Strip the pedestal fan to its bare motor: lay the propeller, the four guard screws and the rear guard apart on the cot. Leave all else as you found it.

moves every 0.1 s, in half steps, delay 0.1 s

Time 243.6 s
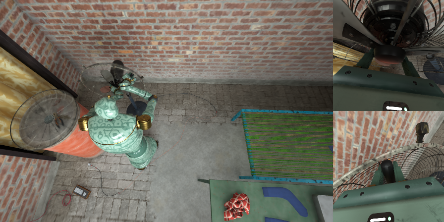C566 R403794478511539592555575462026e456812414 L340836472447537576559581502088e308831397

L498502499
L500500493
L503498480
L506496472
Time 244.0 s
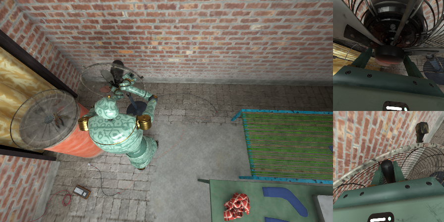C566 R403794478511539592555575462026e456812414 L341836471447537576559581502088e308832396

L507496470
L510500473501500498500
L514504478502498494500
L517508483506498485500e509510491
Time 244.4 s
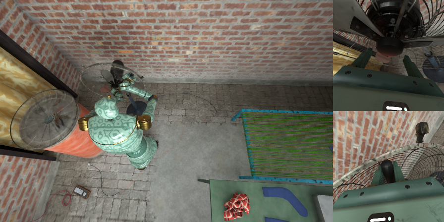C566 R403794478511539592555575462026e456812414 L343836465447538576560580502088e310836392

L523512489512498474500
L526518494514496468500
L528520498513496465500
L530522500513496465500
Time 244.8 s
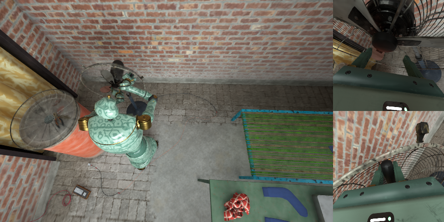C566 R403794478511539592555575462026e456812414 L348839463453541578574566510088e312838390

L533522499513496465500
L533522499513496465500
L532522501515496466500
L532522501516496465500
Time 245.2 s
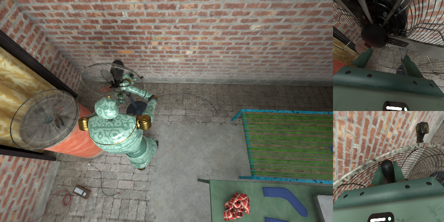C566 R403794478511539592555575462026e456812414 L355844463462544581589543518088e314840388

L532520501514498463500
L531520498513498465500
L530520500513496465500
L532520501513496465500
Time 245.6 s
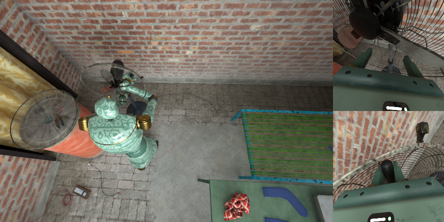C566 R403794478511539592555575462026e456812414 L362849463472544585596516524088e315842386

L532520501513496465500
L533520499515498466500
L531520498515498466500
L530520500514496463500e502504494
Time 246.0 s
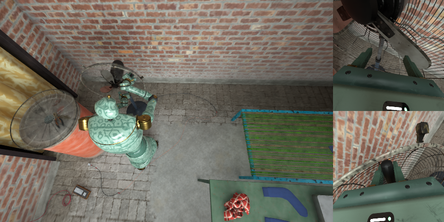C566 R403794478511539592555575462026e456812414 L369853464481541589596488526088e316844384

L532518501514496463500
L530518502515496466500
L530518500515498466500
L531518498513498465500
